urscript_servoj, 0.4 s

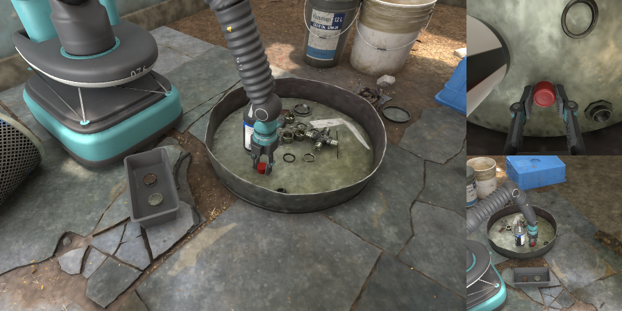R joints -15 70 87 3 23 -82, 632 161 35, 0 0 -100, 100 7 0, 33. Torso joints 39. Camera 978 -362 725, -47 52 -72, 76 65 -2
servoj([-0.2652, 1.2275, 1.5118, 0.0492, 0.3967, -1.4232])
rq_move(166)
set_torso([0.039])

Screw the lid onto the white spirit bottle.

servoj([-0.2615, 1.2105, 1.5199, 0.0606, 0.4086, -1.4457])
rq_move(196)
